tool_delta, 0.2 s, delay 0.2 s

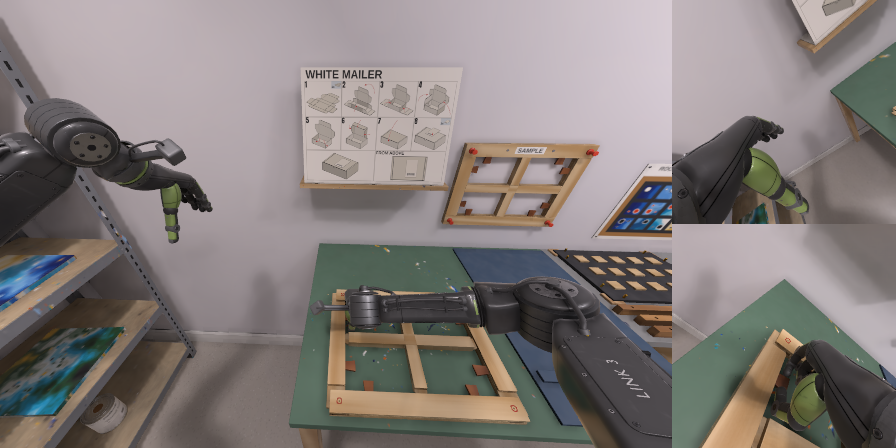R 44 583 399, -2 100 3, 1 -3 100, 9, tips 18 30 107, 18 62 108, 7 45 62, -10 42 56, -22 42 51. L -307 252 404, 0 100 1, -5 1 -100, 96, tips 15 12 123, 21 -106 124, 4 -106 125, -13 -107 122, -28 -104 102. Base. Camera 589, 0 54 84, 100 0 0

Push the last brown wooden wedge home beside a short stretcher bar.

R500500500500500500503t500498500i500503500m500500500r500499501l501500500 L500500500 B500500500
